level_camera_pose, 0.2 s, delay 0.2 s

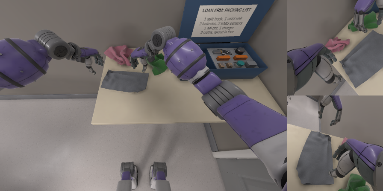R -24 432 419, 1 100 0, -85 0 53, 40, tips 15 19 125, 21 74 125, 4 75 126, -13 75 122. L -241 415 408, 0 100 0, -34 0 -94, 50, tips 15 -14 124, 21 -79 126, 4 -80 126, -12 -80 122. Base. Head 0 60. Camera 1286, 0 87 50, 100 0 0
R494608355501600500415500553040t500500500i500500500m500500500r500500500 L440604352500600500466500406050t500500500i500500500m500500500r500500500 B500500500 E500500

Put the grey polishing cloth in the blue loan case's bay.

R483615353501600500405501531040
